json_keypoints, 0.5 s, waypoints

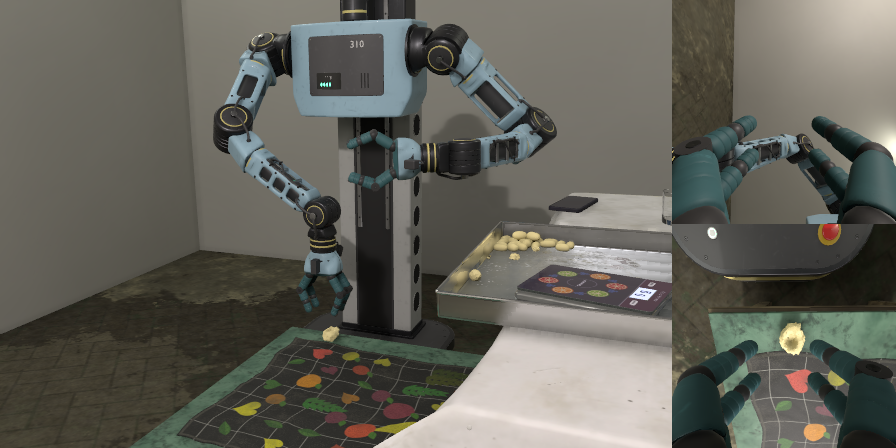R 322 27 81, 0 0 -100, 0 100 0, 48, tips 19 -32 131, 19 32 131, -19 32 131, -19 -32 131. L 391 138 430, 35 -94 -2, 1 -2 100, 51, tips 19 34 131, 19 -34 131, -19 -34 131, -19 34 131. Camera 1650 680 619, -88 -41 -23, -42 91 -3
{"right": {"points": [322.1, 27.2, 201.0, 321.9, -7.3, 81.1, 321.9, 60.8, 80.9], "thumb": [18.6, -32.2, 131.3], "index": [18.6, 32.2, 131.2], "middle": [-18.6, 32.2, 131.2], "ring": [-18.6, -32.2, 131.2]}, "left": {"points": [348.1, 250.6, 432.7, 390.7, 137.7, 465.6, 390.3, 139.2, 394.6], "thumb": [18.6, 33.7, 130.9], "index": [18.6, -33.6, 131.2], "middle": [-18.6, -33.8, 130.8], "ring": [-18.6, 33.7, 131.3]}}

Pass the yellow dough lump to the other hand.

{"right": {"points": [318.1, 38.1, 139.7, 319.4, 4.2, 19.6, 316.5, 72.6, 19.7], "thumb": [18.6, -32.4, 131.3], "index": [18.6, 31.6, 131.5], "middle": [-18.6, 31.6, 131.5], "ring": [-18.6, -31.6, 131.5]}, "left": {"points": [348.3, 250.3, 434.5, 391.4, 138.2, 469.5, 391.3, 138.4, 398.5], "thumb": [18.6, 33.8, 131.0], "index": [18.6, -33.6, 131.0], "middle": [-18.6, -33.2, 130.7], "ring": [-18.6, 33.2, 131.3]}}
